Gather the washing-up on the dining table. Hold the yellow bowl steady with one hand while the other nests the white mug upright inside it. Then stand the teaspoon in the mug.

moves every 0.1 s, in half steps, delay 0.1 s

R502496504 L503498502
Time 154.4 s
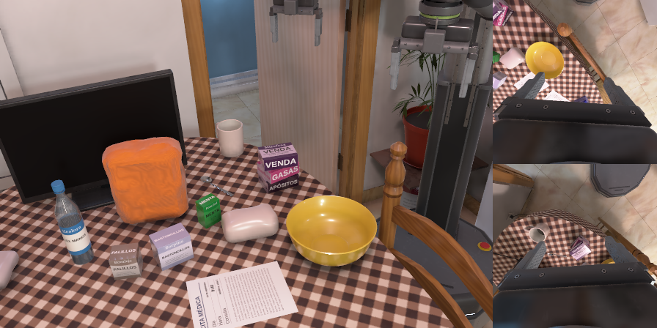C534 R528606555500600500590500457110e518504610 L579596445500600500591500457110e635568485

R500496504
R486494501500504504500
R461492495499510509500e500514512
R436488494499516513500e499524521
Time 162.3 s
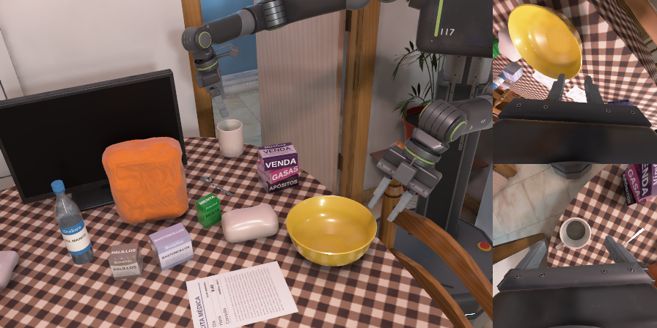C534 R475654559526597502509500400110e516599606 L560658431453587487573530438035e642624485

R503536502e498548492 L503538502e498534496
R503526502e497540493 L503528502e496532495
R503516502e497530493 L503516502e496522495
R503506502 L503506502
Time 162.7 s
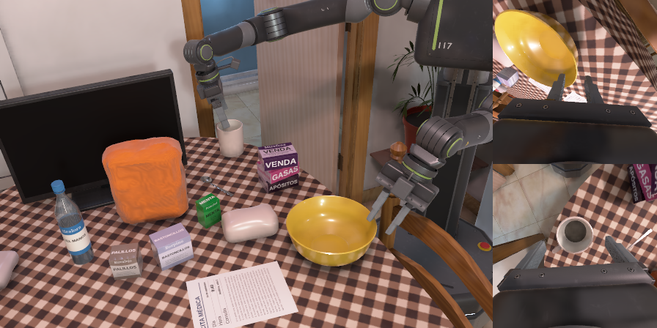C534 R475663558526597502509500400110e516608606 L560666431453587487573530438035e642633485

hold
hold
hold
R503500502
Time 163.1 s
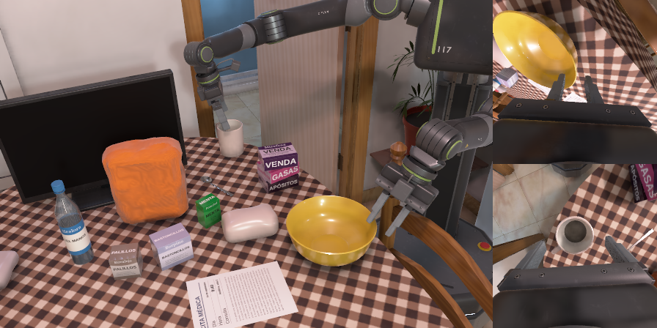C534 R475664558526597502509500400110e516609607 L560667432453587487573530438035e642634485

L503500499
L497512498
L486526496
L475542494
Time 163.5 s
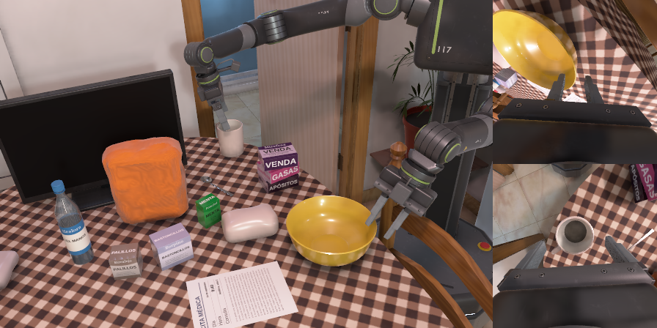C534 R475664558526597502509500400110e516609607 L559669431453587487573530438035e641634484

L471552494
L475548494
L481536496
L492520498
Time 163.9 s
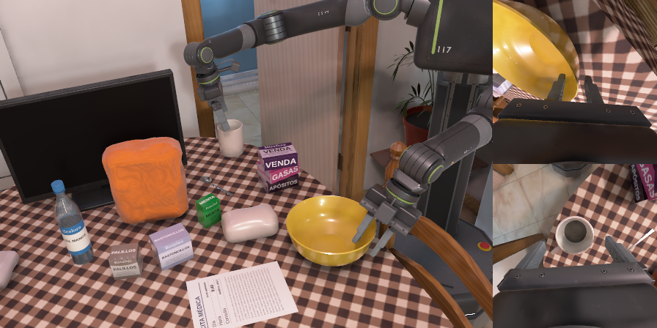C534 R475664558526597502509500400110e516609607 L552680429453587487573530438035e638625481

hold
L510498503
L509496505498500499465
hold
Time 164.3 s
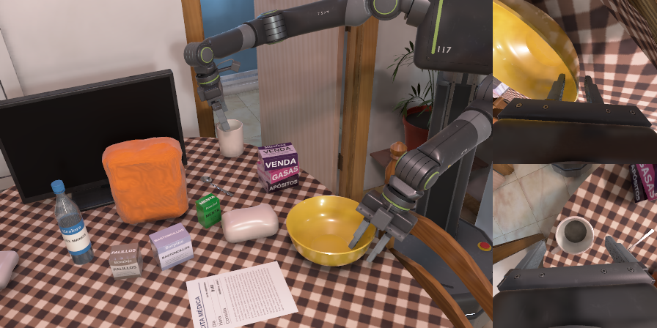C534 R475664558526597502509500400110e516609607 L551682429453587487573530438035e635617478

hold
hold
L509496505
hold
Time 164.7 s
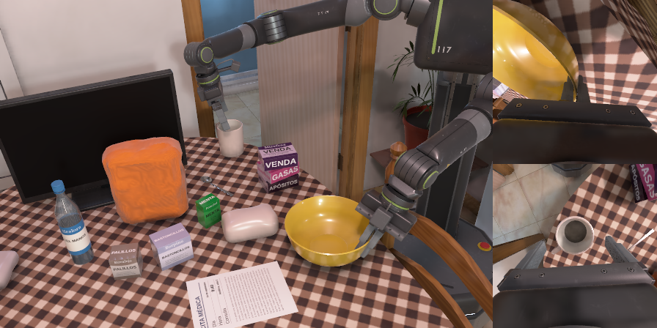C534 R475664558526597502509500400110e516609607 L551682429453587486573529438004e635616478

hold
hold
hold
R508510502
R511524502
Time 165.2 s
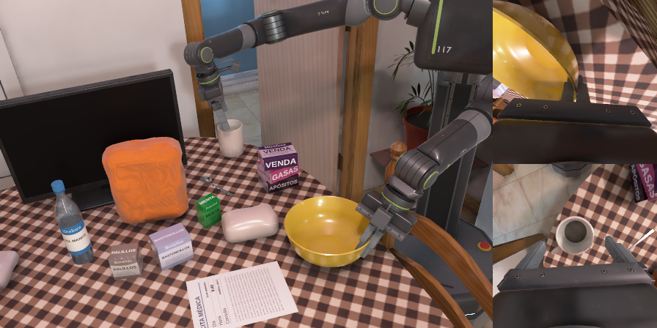C534 R475664558526597502509500400110e516609607 L551682429453587486573529438004e635617478

R513540501
R518548501
R517548503
R515540502
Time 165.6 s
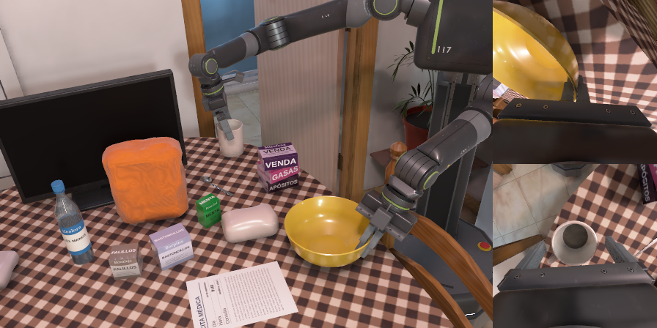C534 R478674558526597502509500400110e518614607 L551682429453587486573530438004e635617478

R512532503500502500500
R511526502
R508512502
R506502501
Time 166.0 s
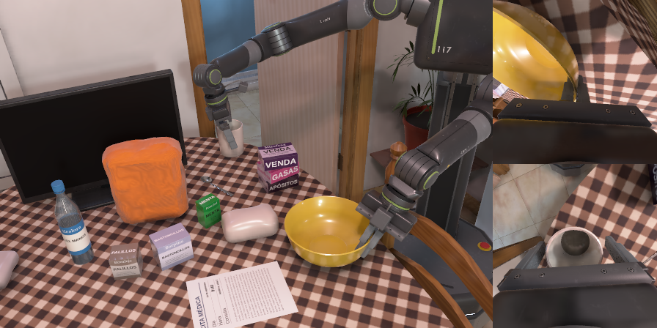C534 R479681559526597502508500400110e519619607 L551682429453587486573530438004e635617478

hold
R502498501500500500460
R502496501500500500460
R503496502500500500460
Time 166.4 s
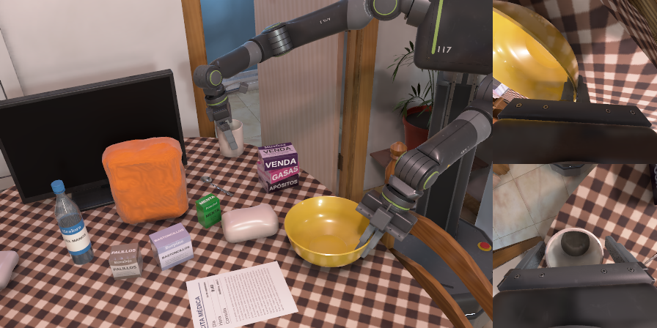C534 R479681559526597502508500400110e520619607 L551682429453587486573530438004e635617478

hold
R503498502500500500460
R504498500500500500460
R503498499499500502460
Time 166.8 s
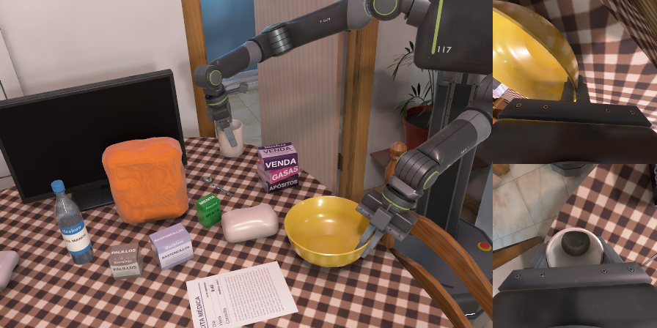C534 R480681559526596502508500400079e520619607 L551682429453587486573530438004e635617478

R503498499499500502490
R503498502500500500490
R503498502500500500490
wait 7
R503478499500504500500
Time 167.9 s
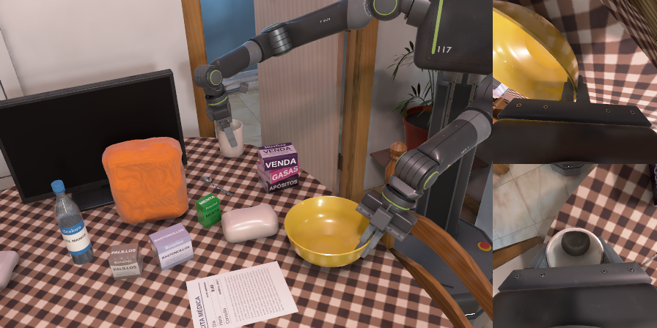C534 R480681559526597502508500400078e520619607 L551682429453587486573530438004e635617478

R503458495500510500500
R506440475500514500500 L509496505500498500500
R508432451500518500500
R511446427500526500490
